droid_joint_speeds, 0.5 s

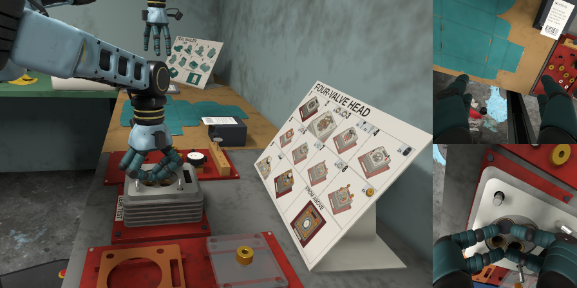R joints 50 91 -73 128 -108 74 -147, 336 -370 873, 1 -8 -100, 99 14 0, 13, tips 19 -15 109, 19 15 109, -19 8 106, -19 -8 106. L joints 104 32 -90 84 -79 98 -37, 518 134 1090, 0 0 -100, 0 -100 0, 112, tips 19 66 131, 19 -66 131, -19 -66 131, -19 66 131. Torso joints 715. Base. Camera 155 -934 1213, 47 80 -38, 87 -48 7

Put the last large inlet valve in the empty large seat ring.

[0.00, 0.00, 0.00, 0.00, 0.00, 0.00, 0.00, 0.81, 0.000, -0.002, 0.000, 0.000, 0.001, 0.000, 0.000, 0.015, 0.007, 0.000, -0.015, 0.006, 0.00, 0.00, 0.00, 0.00, 0.00, 0.00, 0.00, 0.00, 0.000, 0.000, 0.000, 0.000, 0.000, 0.000, 0.000, 0.000, 0.000, 0.000, 0.000, 0.000, 0.000, 0.000, 0.000, 0.000]
